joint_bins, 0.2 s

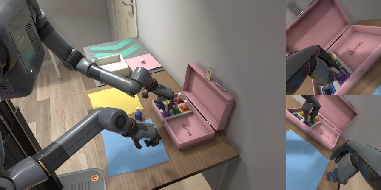R joints -9 36 -32 121 4 -60 36, 459 -185 125, 1 1 -100, 99 16 1, 37, tips 16 20 124, 26 73 125, 6 73 125, -13 40 66. L joints 21 12 -42 77 -7 -53 49, 611 48 76, 7 -1 -100, -99 8 -7, 8, tips 17 -32 124, 24 -58 124, 6 -55 125, -14 -43 57. Torso joints 792. Base. Camera 378 -701 793, 12 77 -63, 98 -19 -5

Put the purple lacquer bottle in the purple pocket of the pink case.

128 128 128 128 128 128 128 99 128 128 128 128 128 128 128 128 128 128 128 128 128 127 128 125 127 131 129 0 128 128 128 128 128 128 128 128 128 128 128 128 128 128 128 128
